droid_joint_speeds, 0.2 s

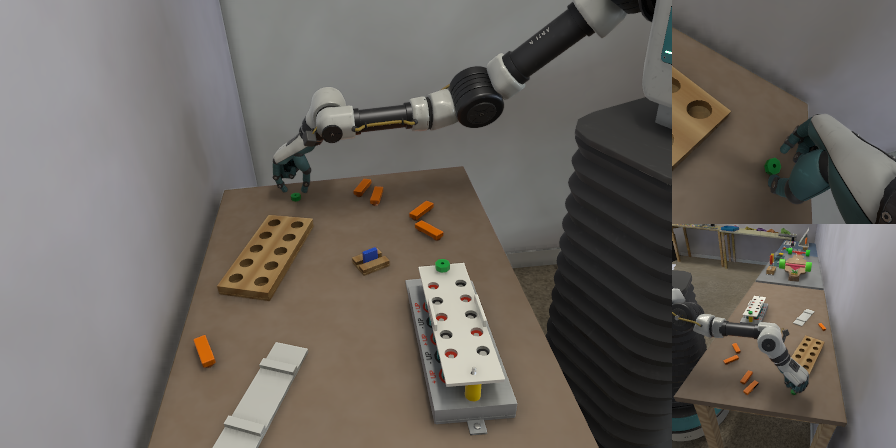R joints 35 29 53 11 -55 21, 566 -553 37, 0 0 -100, 82 -57 0, 20, tips 15 22 124, 15 71 125, 7 43 74, -10 40 66, -21 39 60. Torso joints 376. Base. Camera 825 564 667, -25 -80 -55, -93 36 -10

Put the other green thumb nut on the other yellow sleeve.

[0.06, -0.02, -0.23, 0.10, 0.18, -0.22, 0.79, 0.000, 0.000, 0.000, 0.000, 0.000, 0.000, 0.000, 0.000, 0.000, 0.000, 0.000, 0.000, 0.000, 0.000, 0.000, 0.000, 0.000, 0.000, 0.00]
